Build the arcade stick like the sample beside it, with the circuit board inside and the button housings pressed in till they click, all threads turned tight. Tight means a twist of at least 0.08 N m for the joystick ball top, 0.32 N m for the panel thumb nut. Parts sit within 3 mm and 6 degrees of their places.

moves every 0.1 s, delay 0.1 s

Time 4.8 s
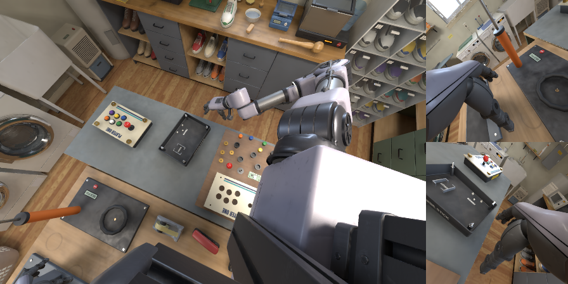C571 R502681351500600500407500538096t515488623i526605624m505606625r484606622l460602603e599599341 L359658181500600500593500462096t515512623i526395624m505394625r484394622l460398603e456635157 E432572

hold
E508510
E528506
E558499
E592490
E622481
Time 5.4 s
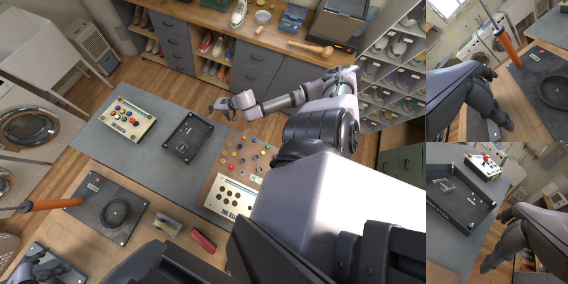C571 R508681351500600500410500543096t515488623i526605624m505606625r484606622l460602603e605599335 L356658189500600500590500457096t515512623i526395624m505394625r484394622l460398603e452635160 E437572

E643472
E656468
E659466
E652468
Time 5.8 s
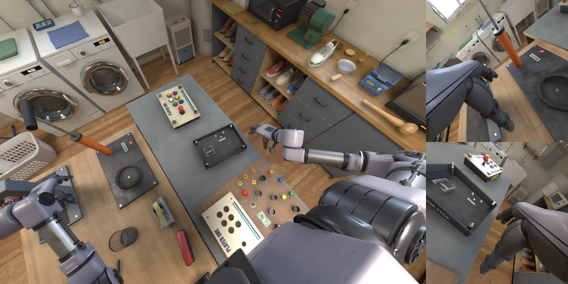C567 R559685326500600500441500581096t515488623i526605624m505606625r484606622l460602603e637603266 L348662256500600500559500419096t515512623i526395624m505394625r484394622l460398603e419639185 E469566

E635472
E608477
E574484
hold
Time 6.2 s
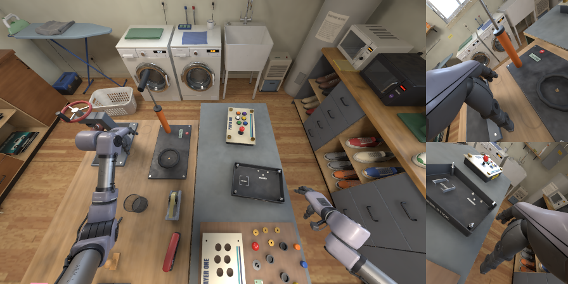C560 R604682273500600500500500600096t515488623i526605624m505606625r484606622l460602603e632600179 L393660341500600500500500400096t515512623i526395624m505394625r484394622l460398603e408637242 E506558

hold
hold
hold
hold
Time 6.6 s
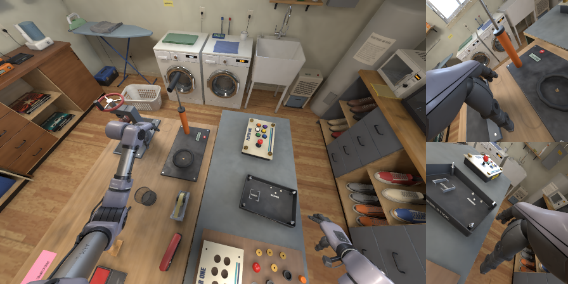C558 R611687247500600500521500598096t515488623i526605624m505606625r484606622l460602603e618605149 L419664358500600500479500402096t515512623i526395624m505394625r484394622l460398603e413642258 E511557

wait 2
R501493507
R503486516
R506479524
R506475528
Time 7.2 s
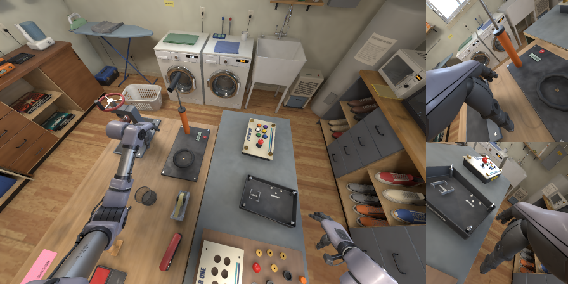C558 R612683251500600500521500598096t515488623i526605624m505606625r484606622l460602603e622602154 L420664358500600500478500402096t515512623i526395624m505394625r484394622l460398603e413642258 E511557

R506473529
R505475529
R504480523
R502485517
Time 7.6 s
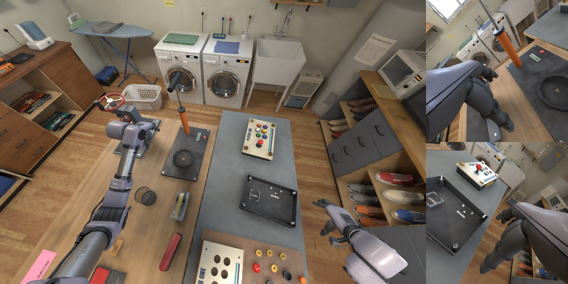C558 R615674261500600500521500598096t515488623i526605624m505606625r484606622l460602603e624603159 L420665358500600500478500402096t515512623i526395624m505394625r484394622l460398603e413642258 E511557

R503491509
hold
R500500500
hold
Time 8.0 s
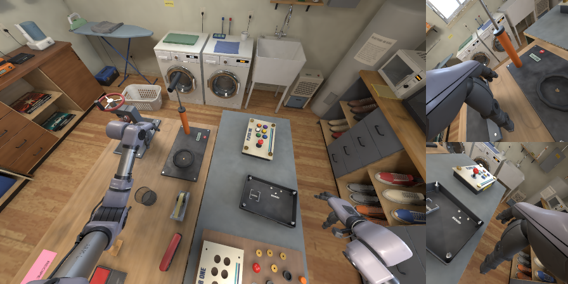C558 R616670266500600500521500598096t515488623i526605624m505606625r484606622l460602603e622609161 L420665358500600500478500402096t515512623i526395624m505394625r484394622l460398603e413642258 E511557

hold
B501495500
B503486500
B506476500
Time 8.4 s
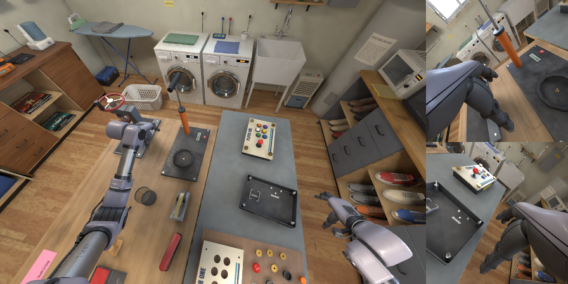C558 R616670266500600500521500598096t515488623i526605624m505606625r484606622l460602603e622609161 L420664358500600500478500402096t515512623i526395624m505394625r484394622l460398603e413642258 E511557

B509466500
B511457500
B513449500
B514443500
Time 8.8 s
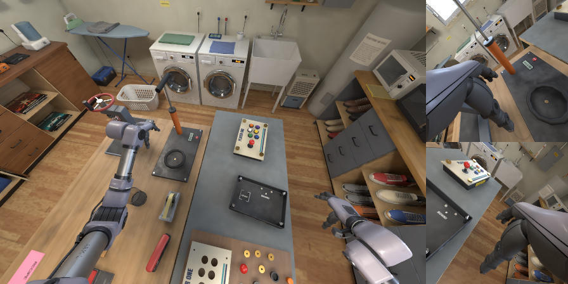C558 R615669265500600500519500598096t515488623i526605624m505606625r484606622l460602603e621608160 L417664353500600500481500402096t515512623i526395624m505394625r484394622l460398603e410642253 E511557

B516438500
B516435500
B517432500
B517431500
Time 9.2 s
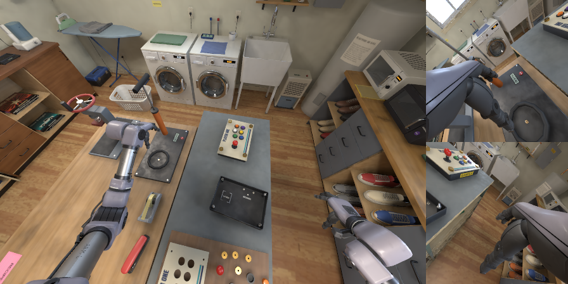C558 R617667268500600500520500598096t515488623i526605624m505606625r484606622l460602603e621606163 L420662358500600500480500402096t515512623i526395624m505394625r484394622l460398603e411639258 E511557

B517432500
B516435500
B515441500
B514446500
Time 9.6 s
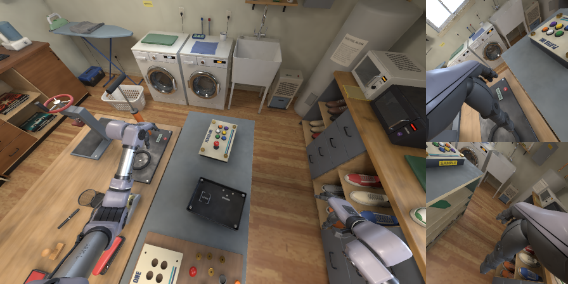C557 R615666270500600500521500598096t515488623i526605624m505606625r484606622l460602603e619605166 L418661361500600500479500402096t515512623i526395624m505394625r484394622l460398603e409639261 E511557

B512453500
B509461500
B507470500
B505480500
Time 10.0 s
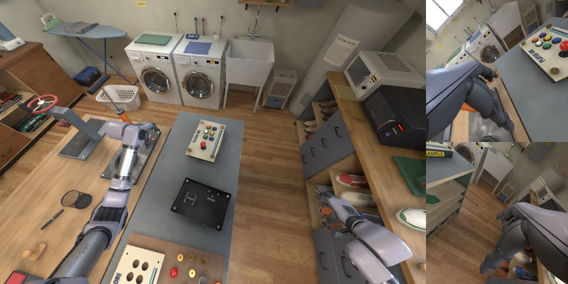C557 R617665270500600500520500598096t515488623i526605624m505606625r484606622l460602603e624604166 L420660361500600500479500402096t515512623i526395624m505394625r484394622l460398603e414637261 E511557

B503490500
B500497502
B498498507
B496495514
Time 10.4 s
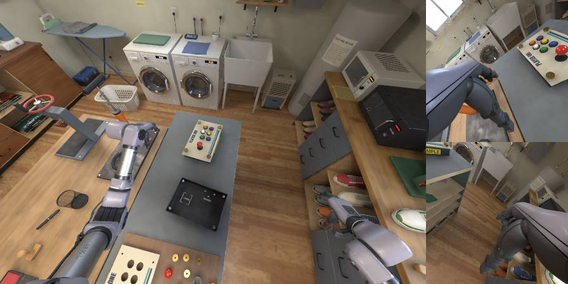C557 R614664269500600500520500598096t515488623i526605624m505606625r484606622l460602603e621604164 L417659359500600500479500402096t515512623i526395624m505394625r484394622l460398603e411637260 E511557

B495491522
B493488529
B492485536
B490482542
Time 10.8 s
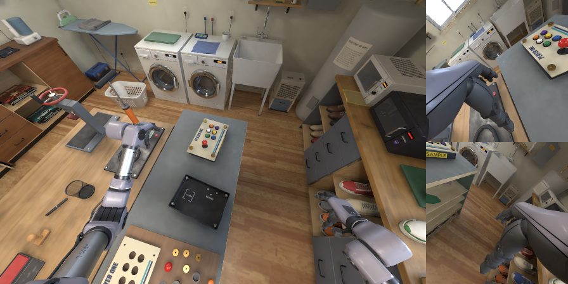C557 R616665273500600500518500598096t515488623i526605624m505606625r484606622l460602603e625604168 L417660360500600500481500402096t515512623i526395624m505394625r484394622l460398603e414637261 E511557

B489479548
R500500500 B488477553
B487475559
B485473565
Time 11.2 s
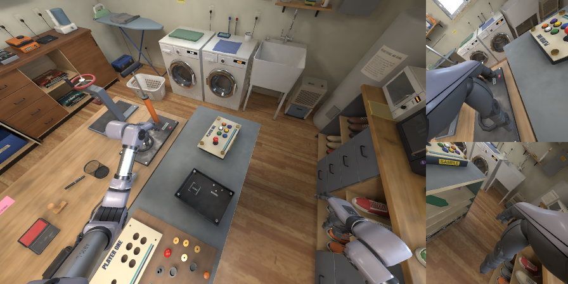C557 R617662273500600500518500598096t515488623i526605624m505606625r484606622l460602603e626601167 L418657358500600500482500402096t515512623i526395624m505394625r484394622l460398603e415634261 E511557

B485472568
B484470573
B483468576
B483467579
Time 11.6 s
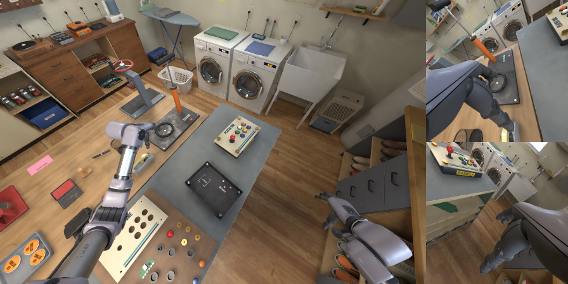C557 R613668272500600500517500599096t515488623i526605624m505606625r484606622l460602603e622608165 L413663355500600500483500401096t515512623i526395624m505394625r484394622l460398603e411641258 E511557

B482465583
B482464584
B481463586
B481463587
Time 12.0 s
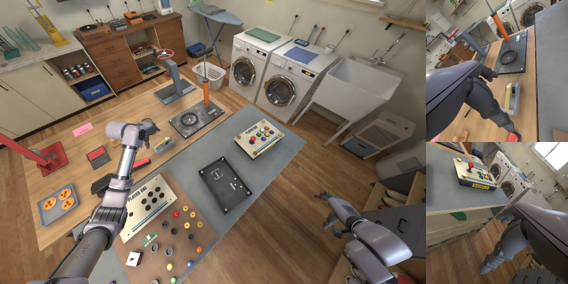C557 R618665271500600500516500599096t515488623i526605624m505606625r484606622l460602603e627605164 L417660352500600500484500401096t515512623i526395624m505394625r484394622l460398603e416638256 E511557

B481463588
B481463589
B482464586
B482464586
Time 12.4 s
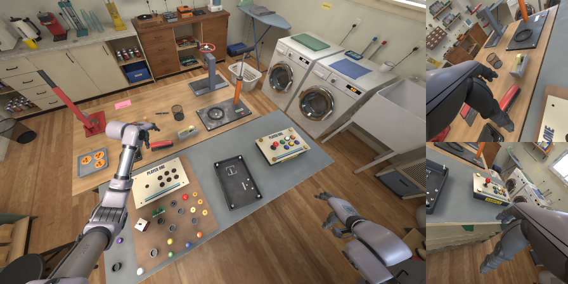C557 R612663270500600500517500598096t515488623i526605624m505606625r484606622l460602603e620603163 L412658355500600500482500402096t515512623i526395624m505394625r484394622l460398603e410636259 E511557

B482464584
B482466580
B483467578
B484470573
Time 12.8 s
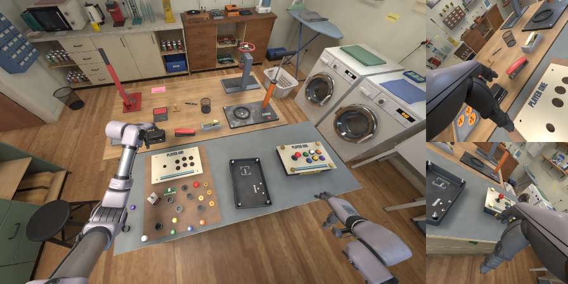C557 R615666273500600500516500599096t515488623i526605624m505606625r484606622l460602603e625606167 L415661355500600500484500401096t515512623i526395624m505394625r484394622l460398603e413638259 E511557

B484471570
B485473565
B487475560
B488477556
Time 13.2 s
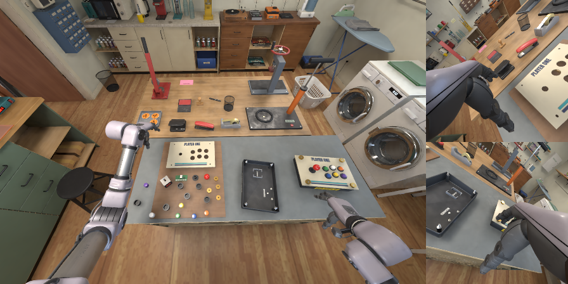C557 R617666273500600500517500599096t515488623i526605624m505606625r484606622l460602603e626605166 L417661356500600500483500402096t515512623i526395624m505394625r484394622l460398603e415638259 E511557

B489479550
B489482544
B491485537
B493488530
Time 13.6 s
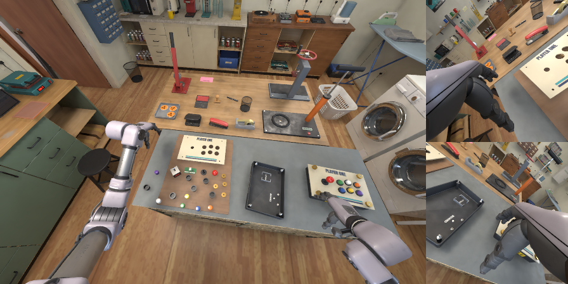C557 R614663266500600500520500598096t515488623i526605624m505606625r484606622l460602603e620603160 L416658355500600500480500402096t515512623i526395624m505394625r484394622l460398603e411636257 E511557

B495490523
B496493516
B497496509
hold
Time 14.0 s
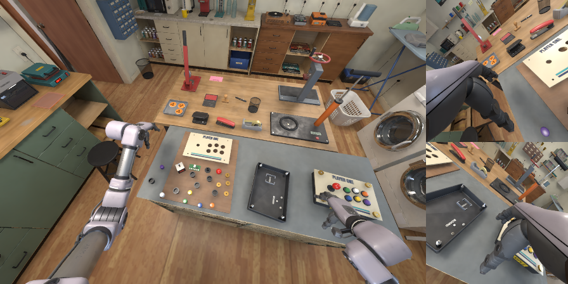C559 R615668266500600500519500598096t515488623i526605624m505606625r484606622l460602603e624608161 L416663353500600500481500402096t515512623i526395624m505394625r484394622l460398603e412641253 E511557

hold
hold
hold
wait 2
Lm500513500r500505501
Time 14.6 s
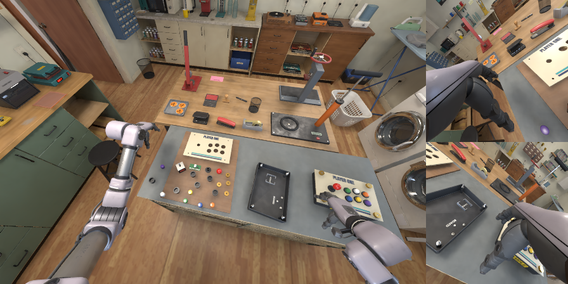C559 R615668266500600500519500598096t515488623i526605624m505606625r484606622l460602603e624608161 L417663354500600500481500402096t515512623i526395624m505394625r484394622l460398603e412641254 E511557

Lm500539491r502528499l503515506
Lm500557468r505559477l510546501
Li500501500m500547453r504559452l513562477
Lm500523459r502535447l509546453
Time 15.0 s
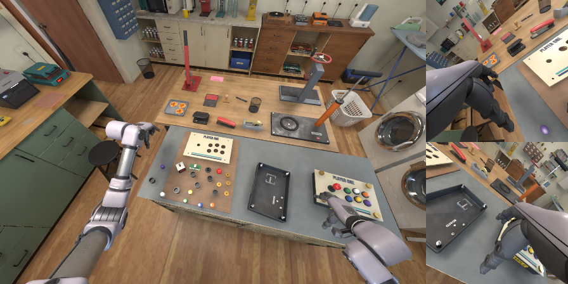C559 R615668266500600500519500598096t515488623i526605624m505606625r484606622l460602603e624608161 L417663354500600500481500402078t515512623i526395624m505444606r488440611l467430609e412641254 E511557

Ll503519459
Lm500501493r500501490l500502479
Lr500500497l500501494
L501500500l500500496
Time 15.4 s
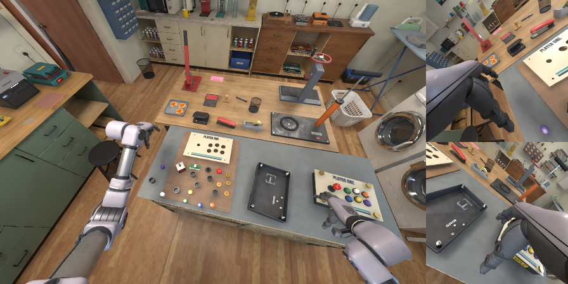C559 R615668266500600500519500598096t515488623i526605624m505606625r484606622l460602603e624608161 L417663354500600500481500402071t515512623i526396624m505456574r489461568l473463563e412641254 E511557

L505503498499503500500l500499497
L515508495497509501500
L527514491495517502500
L539518487494525502500
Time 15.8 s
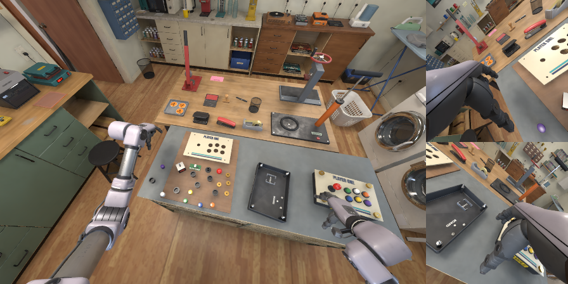C559 R615668266500600500519500598096t515488623i526605624m505606625r484606622l460602603e624608161 L421666352499600497472497404071t515512623i526396624m505457574r489460566l473463560e414641254 E511557

L548519484494532502500
L556518481495537501500
L560515479497540499500
L560512478500541497500
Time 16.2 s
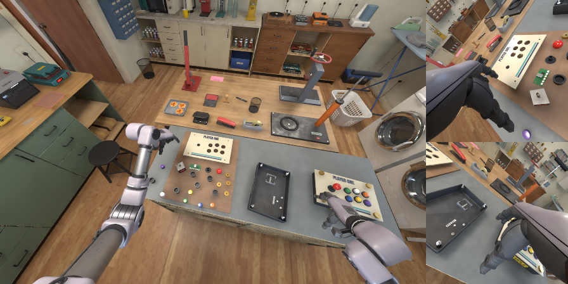C559 R615668266500600500519500598096t515488623i526605624m505606625r484606622l460602603e624608161 L442673345493599492431489428071t515512623i526396624m505457574r489460566l473462560e426643256 E511557

L558508479502540495500
L552504481503536494500
L542501485503529494500
L529500489502521496500
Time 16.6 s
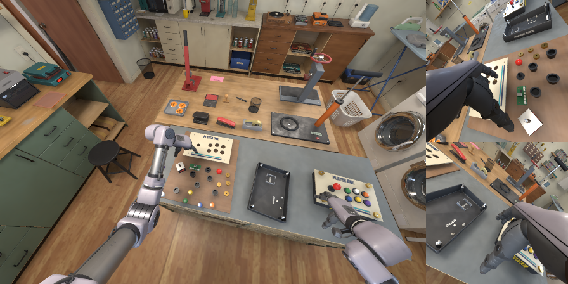C559 R615668266500600500519500598096t515488623i526605624m505606625r484606622l460602603e624608161 L465676337497600498403496475071t515512623i526396624m505457574r489460566l473462560e439644257 E511557

L516499494501512497500
L506499498
hold
L500500500500500500500
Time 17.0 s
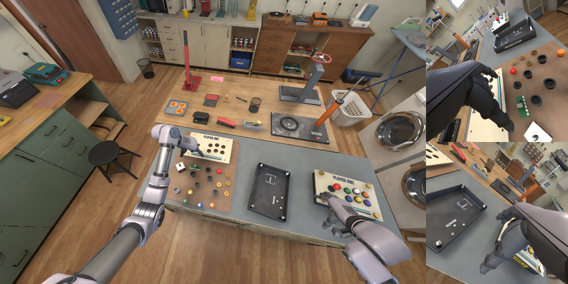C559 R615668266500600500519500598096t515488623i526605624m505606625r484606622l460602603e624608161 L471676335500600500401500490071t515512623i526396624m505457574r489460566l473462560e444644257 E511557

hold
L499503500t500498501i499507501
L500512500t500495501i499510501
L500523499t500491501i499512501
L500532499t500489501i499510500
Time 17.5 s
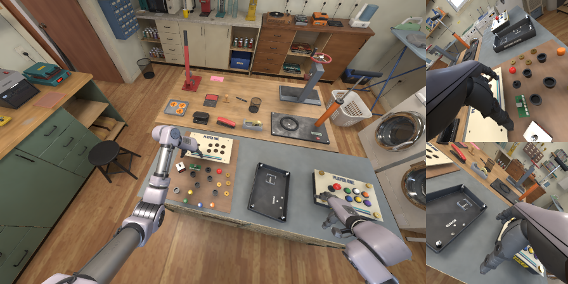C559 R615668266500600500519500598096t515488623i526605624m505606625r484606622l460602603e624608161 L471681335500600500401500490062t515508624i525406626m505457574r489460566l473462560e444644257 E511557

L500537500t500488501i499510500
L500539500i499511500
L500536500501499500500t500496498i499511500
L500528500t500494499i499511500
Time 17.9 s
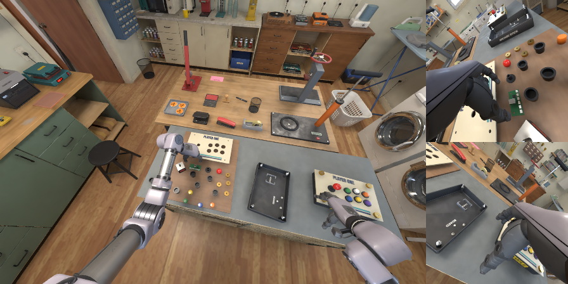C559 R615668266500600500519500598096t515488623i526605624m505606625r484606622l460602603e624608161 L471694335500600499401500490045t515496625i524417626m505457574r489460566l473462560e444645256 E511557

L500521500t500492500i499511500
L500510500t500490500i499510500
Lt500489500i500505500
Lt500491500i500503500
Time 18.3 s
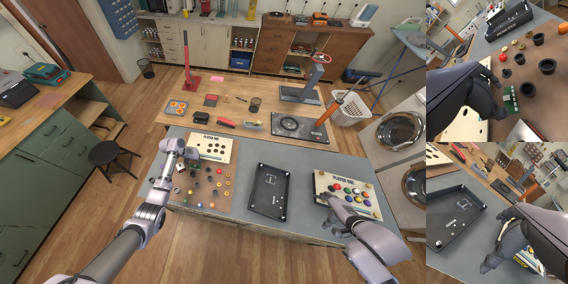C559 R615668266500600500519500598096t515488623i526605624m505606625r484606622l460602603e624608161 L471702335500600500401500489029t515487624i523430626m505457574r489460566l473462560e444645256 E511557

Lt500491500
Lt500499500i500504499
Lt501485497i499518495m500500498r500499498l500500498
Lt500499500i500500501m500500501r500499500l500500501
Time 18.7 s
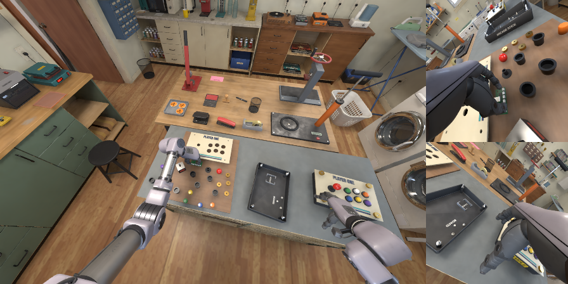C559 R615668266500600500519500598096t515488623i526605624m505606625r484606622l460602603e624608161 L471702335500600500401500489019t515479624i522434625m505457574r489460566l473462559e444645256 E511557

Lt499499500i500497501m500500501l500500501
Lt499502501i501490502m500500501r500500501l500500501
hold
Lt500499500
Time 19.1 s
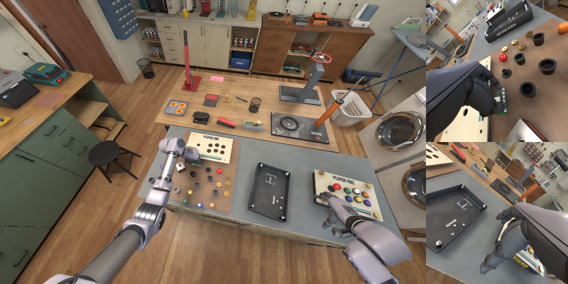C559 R615668266500600500519500598096t515488623i526605624m505606625r484606622l460602603e624608161 L471702335500600500401500489015t515475624i522434625m505457575r489459566l473462560e444645256 E511557

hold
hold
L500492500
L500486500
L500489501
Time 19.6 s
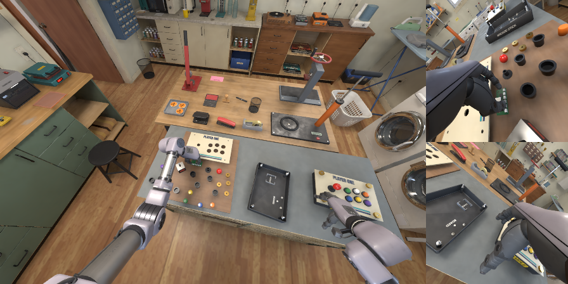C559 R615668266500600500519500598096t515488623i526605624m505606625r484606622l460602603e624608161 L471699335500600500401500489015t515475624i522432625m505457574r489460566l473462560e444645255 E511557

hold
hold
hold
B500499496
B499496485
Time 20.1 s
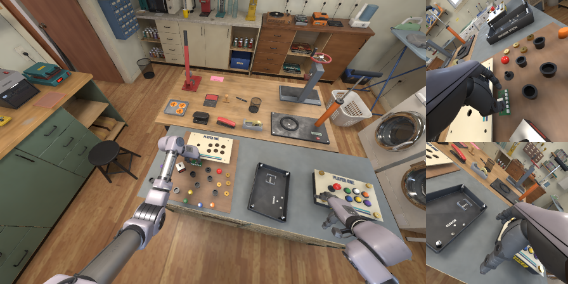C559 R615668266500600500519500598096t515488623i526605624m505606625r484606622l460602603e624608161 L471698335500600500401500489015t515475624i522432625m505457574r489460566l473462560e444645255 E511557

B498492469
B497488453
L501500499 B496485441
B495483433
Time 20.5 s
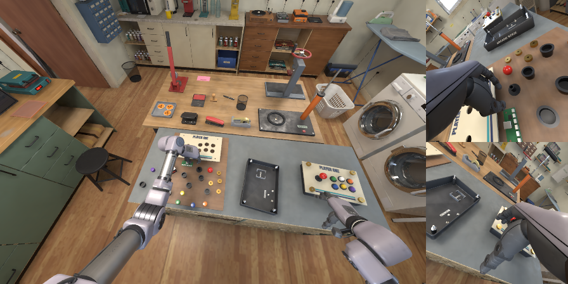C557 R619667269500600500522500598096t515488623i526605624m505606625r484606622l460602603e625607167 L478696342500600500400500492015t515475624i522432625m505457574r489460566l473462560e446644263 E511557

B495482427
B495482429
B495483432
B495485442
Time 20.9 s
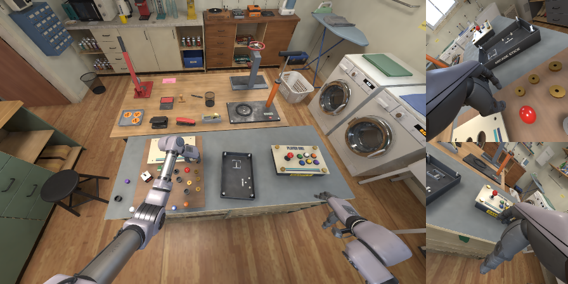C557 R618666264500600500523500597096t515488623i526605624m505606625r484606622l460602603e623606163 L477696338500600500400500492015t515475624i522432625m505457574r489460566l473462560e444643259 E511557

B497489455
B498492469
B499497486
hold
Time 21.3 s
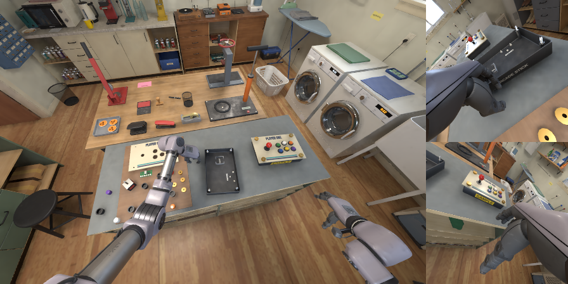C557 R618664272500600500520500598096t515488623i526605624m505606625r484606622l460602603e625603168 L475693342500600500401500490015t515475624i522432625m505457574r489460566l473462560e446640263 E511557

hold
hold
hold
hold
